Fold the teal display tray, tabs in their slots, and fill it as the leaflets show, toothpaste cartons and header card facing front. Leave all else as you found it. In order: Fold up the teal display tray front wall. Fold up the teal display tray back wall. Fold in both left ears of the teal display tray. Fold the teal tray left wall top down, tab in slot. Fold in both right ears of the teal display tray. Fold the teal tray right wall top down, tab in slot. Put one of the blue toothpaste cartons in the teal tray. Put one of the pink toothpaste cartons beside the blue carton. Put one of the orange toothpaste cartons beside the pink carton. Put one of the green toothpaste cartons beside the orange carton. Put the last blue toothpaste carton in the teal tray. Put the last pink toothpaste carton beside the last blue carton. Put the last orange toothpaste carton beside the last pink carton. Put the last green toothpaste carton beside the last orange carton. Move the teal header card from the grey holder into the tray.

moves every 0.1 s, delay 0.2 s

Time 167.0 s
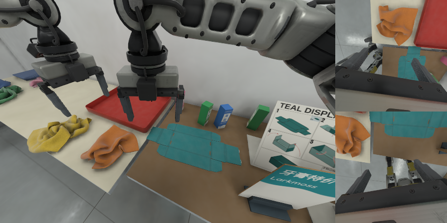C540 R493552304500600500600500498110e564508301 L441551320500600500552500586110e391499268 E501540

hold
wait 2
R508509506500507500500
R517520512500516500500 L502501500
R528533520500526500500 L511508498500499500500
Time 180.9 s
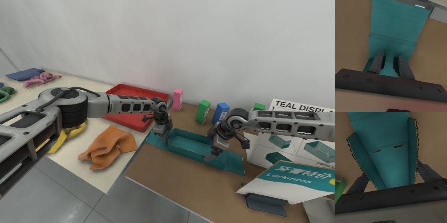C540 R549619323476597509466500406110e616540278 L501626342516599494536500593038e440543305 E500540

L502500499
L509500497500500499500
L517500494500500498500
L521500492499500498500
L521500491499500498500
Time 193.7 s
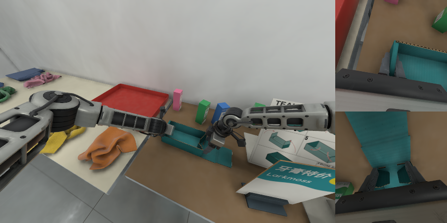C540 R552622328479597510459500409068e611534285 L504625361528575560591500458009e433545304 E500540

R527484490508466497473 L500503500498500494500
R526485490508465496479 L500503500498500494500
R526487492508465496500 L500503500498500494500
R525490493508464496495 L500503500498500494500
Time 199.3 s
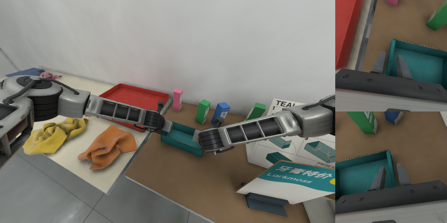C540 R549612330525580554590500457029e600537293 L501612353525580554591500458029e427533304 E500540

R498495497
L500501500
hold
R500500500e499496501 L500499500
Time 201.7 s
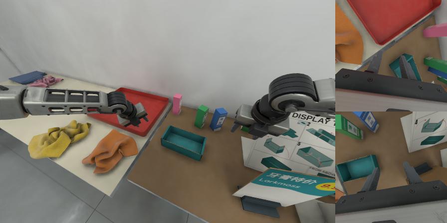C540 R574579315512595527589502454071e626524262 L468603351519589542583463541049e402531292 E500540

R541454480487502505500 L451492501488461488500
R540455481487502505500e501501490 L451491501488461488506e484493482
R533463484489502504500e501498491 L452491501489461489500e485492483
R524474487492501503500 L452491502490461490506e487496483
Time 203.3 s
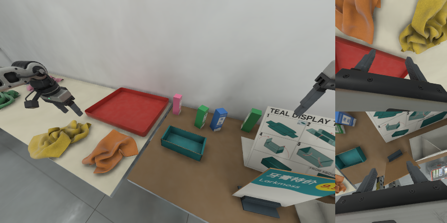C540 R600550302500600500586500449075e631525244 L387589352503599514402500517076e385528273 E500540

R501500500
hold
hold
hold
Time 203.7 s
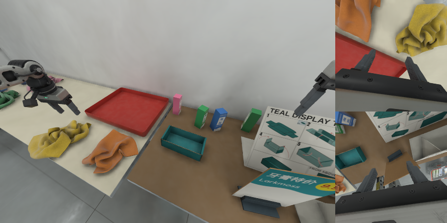C540 R600550302500600500586500449075e631525244 L386589353501599513401499514076e385528273 E500540

B500500498
B499500493
B499500484
B499500475
B499500466
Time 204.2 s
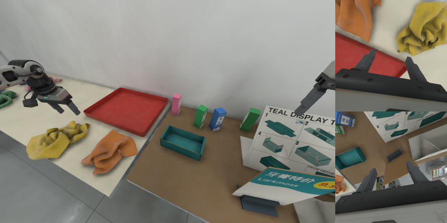C540 R600550302500600500586500449075e631525244 L386589353501599513401499514076e385528273 E500540

L501500501 B499500459
R501500499 B499500451
B498500444
L501500500 B498500438
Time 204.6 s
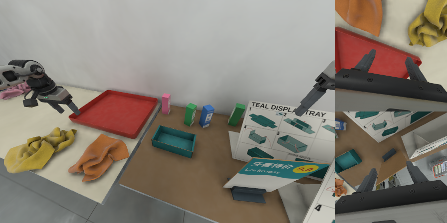C540 R600550302500600500586500449075e631525244 L386589353501599513401499514076e385528274 E500540

L501499500 B498500433
B497500428
R500500500 B497500424
L501500500 B497500420
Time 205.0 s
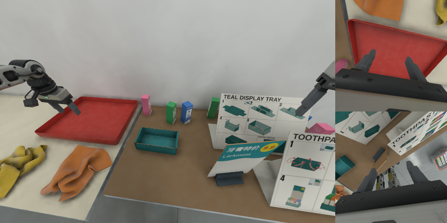C540 R600550301500600500586500449075e631525247 L386588353501599513401499514076e384528271 E500540

B497501418
R500500500 L500500500500501500500 B497501416
B498500416
L500500500 B498500417
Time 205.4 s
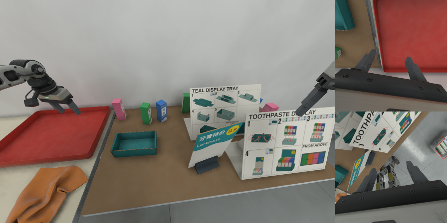C540 R600550301500600500586500449075e631525248 L386588353501599513401499514076e384528270 E500540

B497500418
B497500420
B497500423
B498500428
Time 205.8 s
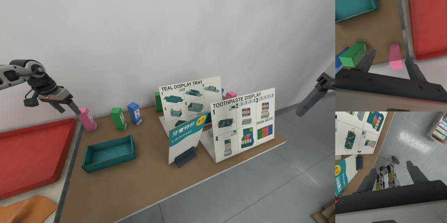C540 R600550301500600500586500449075e631525244 L386588353501599513401500515076e386528274 E500540

B498500433
B498500438
B498500444
L499499499 B498500451
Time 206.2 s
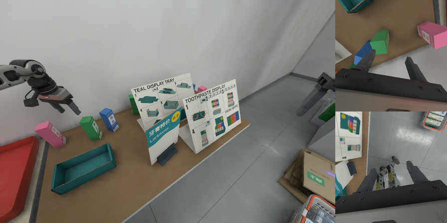C540 R600550301500600500586500449075e631525247 L386589353501599513401499515076e384528271 E500540

R499500501 B498500458
B499501466
L499500500 B499501474
L499501500 B500500483
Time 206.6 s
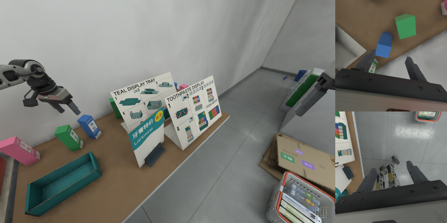C540 R600550302500600500586500449075e631525244 L386588353501599513401499515076e385528274 E500540

R499500501 L499501499500499499500 B500499492
Le500496499
hold
hold
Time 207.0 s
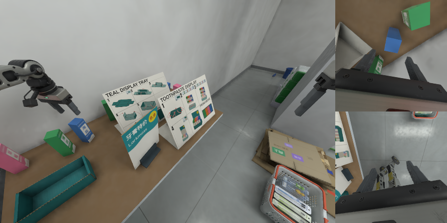C540 R600550302500600500586500449075e631525244 L386589352502599513401500514076e385528273 E500540

hold
L499513498
L498526497501500500500
L498529498
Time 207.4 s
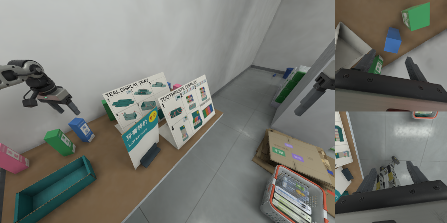C540 R600550302500600500586500449075e631525244 L386589353502599513401500514076e385527273 E500540

L500524500
L501521501
L500520501
L500515501
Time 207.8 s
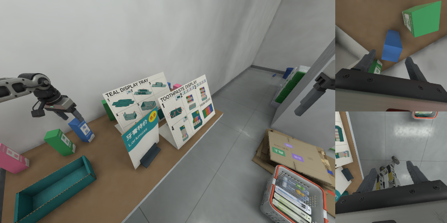C540 R600550302500600500586500449075e631525244 L385601352502599514401500514076e385532274 E500540

L500510501
hold
L500501500
L500500500
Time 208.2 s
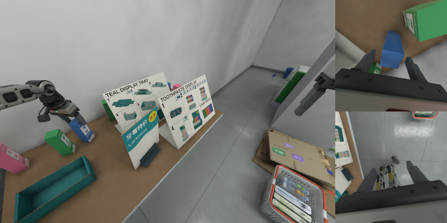C540 R600550302500600500586500449075e631525244 L385606352502599514401500514076e386534275 E500540

L500500500500500500465
hold
hold
hold
hold
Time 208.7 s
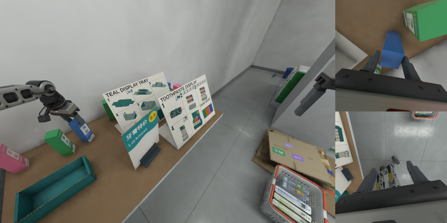C540 R600550302500600500586500449075e631525244 L385606352502599514401500514046e386534275 E500540

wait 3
L500490498500501500500
L501480496
L505471491500503500500
L509469483500506500500
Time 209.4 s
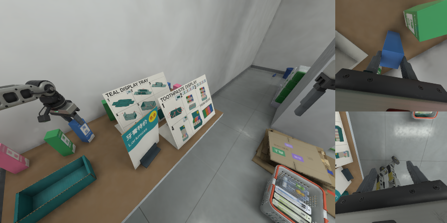C540 R600550302500600500586500449075e631525244 L385604352502599514401500515046e385532273 E500540

L513470472500510500500
L517474463500513500500
L520480456500516500500
L522485450499517499500
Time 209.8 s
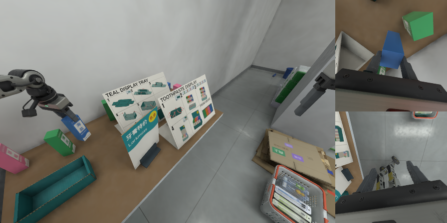C540 R600550302500600500586500449075e631525244 L389593345503599514403500523046e381529266 E500540

L525489446499519499500
L527492443499520500500
L527494442499521500500
L526494444499520499500
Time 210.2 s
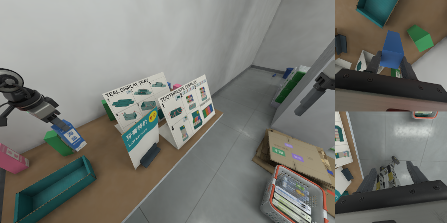C540 R600550302500600500586500449075e631525244 L400585321507599513413499549046e373531243 E500540

L521495453500516499500
L516497466500512499500
L509499482499507500500e502506489
L503500494
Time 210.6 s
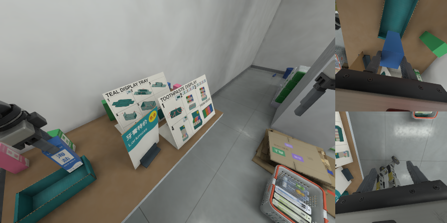C540 R600550302500600500586500449075e631525244 L409583300510599511428499570046e373534228 E500540

hold
hold
L502513499
L503527499
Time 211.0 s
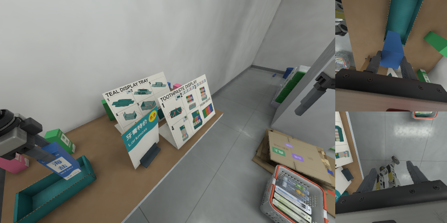C540 R600550302500600500586500449075e631525244 L411583297510599510431500573046e373535228 E500540

L503532499
L503530500
L504529500
L504527500
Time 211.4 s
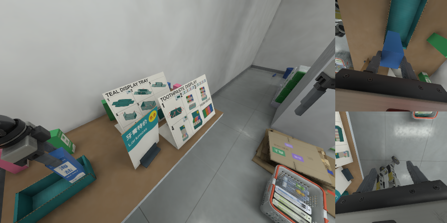C540 R600550302500600500586500449075e631525244 L412593297510599510431500573046e373535228 E500540

L503519500
L501510500
L500506500
L500506500
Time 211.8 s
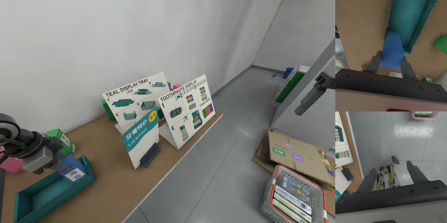C540 R600550302500600500586500449075e631525244 L413603297510599510431500573046e373535230 E500540

hold
hold
L500501500500501500510
L500501500500501500508
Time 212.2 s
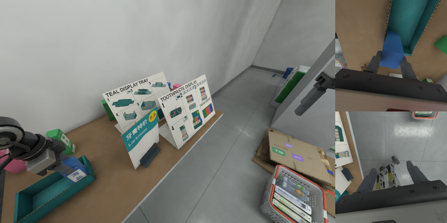C540 R600550302500600500586500449075e631525244 L413605297510599510431500573046e373535230 E500540

hold
hold
hold
hold
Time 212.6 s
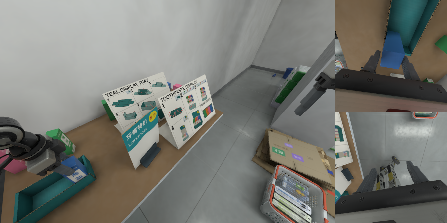C540 R600550302500600500586500449075e631525244 L413605297510599510432500573054e373535231 E500540

L499487500500499500500
L498473500
L492467501501496500500
L485468502501492501500
L476474504501488502500e502505489
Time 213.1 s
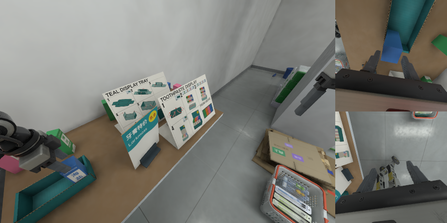C540 R600550302500600500586500449075e631525244 L412596297510599511430499571054e373535228 E500540

L468481505502484503504e502507490
L457489507503478503500
L448496507505474503508
L441502508506471503500
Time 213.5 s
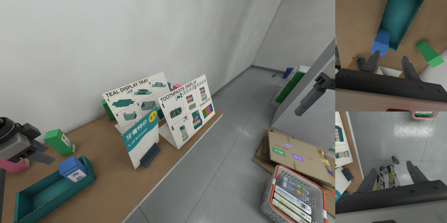C540 R600550302500600500586500449075e631525244 L401588299504599514418495557058e373537224 E500540

L436506510508468503505
L434508510509467503500e502505492
L434508509510468502505e501505496
L434508510512468501500e500502500
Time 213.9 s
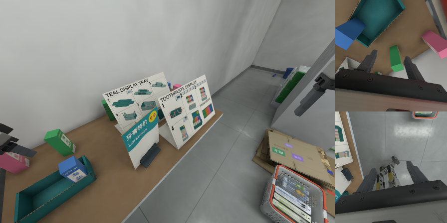C540 R600550302500600500586500449075e631525244 L372590303491597524401488509069e374539218 E500540

L434508510513468500500e500502502
L434507510514469500500
L436507510514471499500
L448506508512476499500
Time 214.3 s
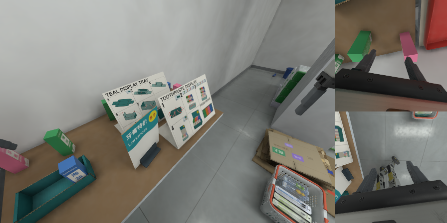C540 R600550302500600500586500449075e631525244 L347593306479592532406491467074e374539218 E500540

L463504506510483499500
L480502504506491500500
hold
hold
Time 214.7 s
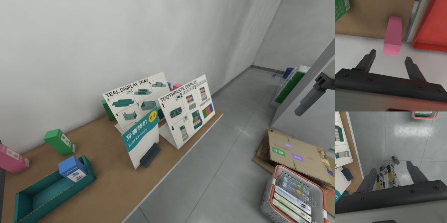C540 R600550302500600500586500449075e631525244 L327595309470587539421500438074e373538222 E500540

hold
L502507502500497500500
L502515504500494500500
L500521506500495500500
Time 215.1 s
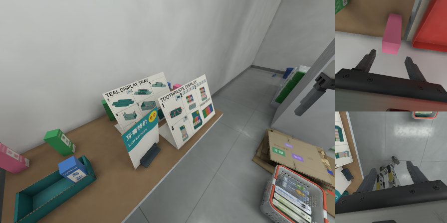C540 R600550302500600500586500449075e631525244 L327595309469587539422500437074e373538223 E500540

L497523506
L497518504
L498511502
hold
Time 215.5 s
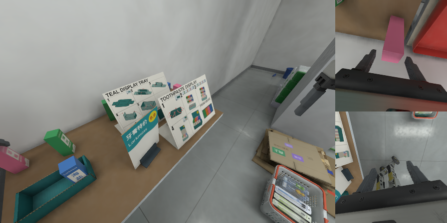C540 R600550302500600500586500449075e631525244 L326605312467587537426500433074e373536228 E500540

hold
L500500500
L500500500500500500467
hold
hold
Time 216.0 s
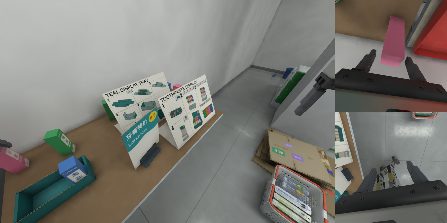C540 R600550302500600500586500449075e631525244 L326606312467587537426500433074e373536229 E500540

hold
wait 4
L503494499500502500500
L509487498500505500500
L525475494500514500500e504511471
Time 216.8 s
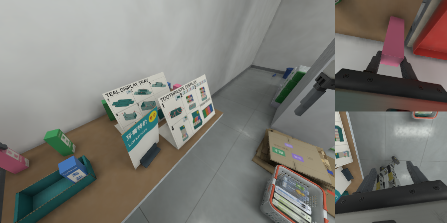C540 R600550302500600500586500449075e631525244 L326606312467587537426500433046e373536228 E500540

L541466490500524500500
L551462487501530500500
L555464485500532500500
L557467485500533500500e510512472
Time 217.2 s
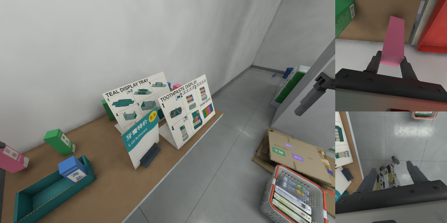C540 R600550302500600500586500449075e631525244 L336596309474587543414500449046e374540219 E500540

L558468485500534500500e509511478
L559468484500534499500e507507484
L560469482500534499500e505504490
L560469482500535500500e503503495
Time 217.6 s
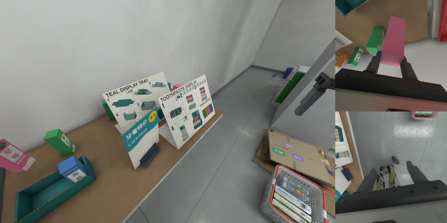C540 R600550302500600500586500449075e631525244 L360582303496587550400499494046e378544206 E500540

L560470481500535500500e501502500
L561472481500535499500e499502503
L558475481500534499500e497500508
L542484486500525500500e497499507
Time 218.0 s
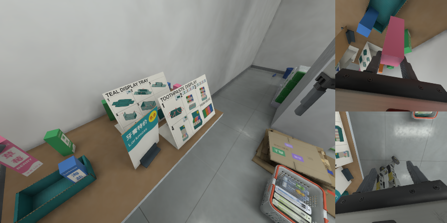C540 R600550302500600500586500449075e631525244 L388568294523587544412499548046e380546203 E500540

L523493492500514500500e498499505
L509499497499506499500
hold
hold
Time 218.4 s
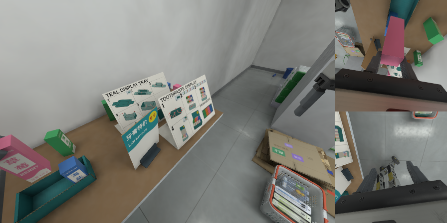C540 R600551302500600500586500449075e631525244 L402562289535587535430499571046e379546205 E500540

hold
L500512500
L500526501
L501533501
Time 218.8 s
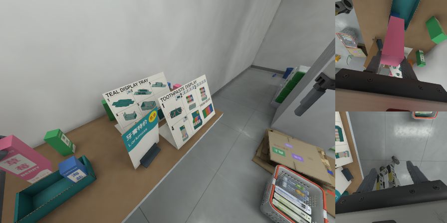C540 R600550302500600500586500449075e631525244 L403563289536587534431500573046e379546205 E500540

L501534501e505505490
L501535501e505507491
L501535501
L501532500
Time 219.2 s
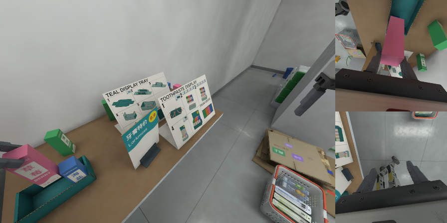C540 R600550302500600500586500449075e631525244 L403575289536587534431500573046e381547201 E500540

L500530499
L501528499
L502527499e501502498
L502526499e501504498
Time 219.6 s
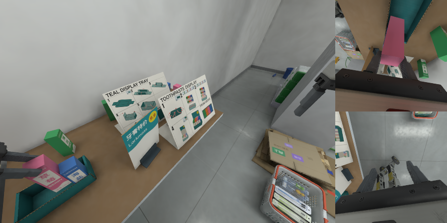C540 R600550302500600500586500449075e631525244 L404590290536587534431500573046e382547199 E500540

L502525498e501503499
L501518499
L501510499
L500507500
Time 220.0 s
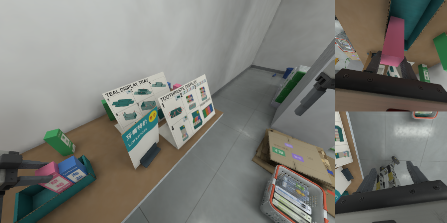C540 R600550302500600500586500449075e631525244 L405602289536587534431500573046e382548199 E500540

L500506500
L500503500
hold
hold
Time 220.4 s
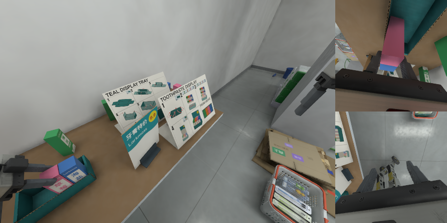C540 R600550302500600500586500449075e631525244 L405605289536587534431500573046e382548199 E500540

L501501500500501500510
L501501500500501500508
hold
hold
hold
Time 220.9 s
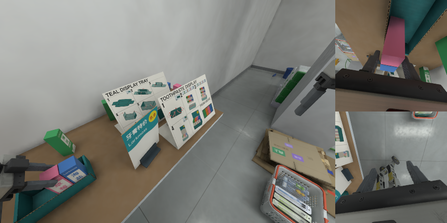C540 R600550302500600500586500449075e631525244 L405605289537587534432500573054e382547199 E500540

hold
L499489501500499500500
L498476504499497500500
L495466510497492501500e496498508
L492462516495488501503e492497517
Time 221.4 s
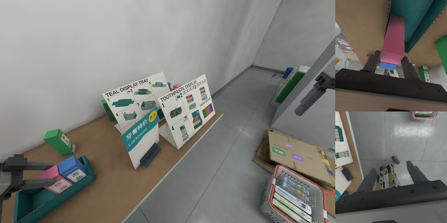C540 R600550302500600500586500449075e631525244 L405602289536587534431500572054e382547199 E500540

L488462524493482501500
L485465531492476502505
L482469539492469502500
L479473544492464503505
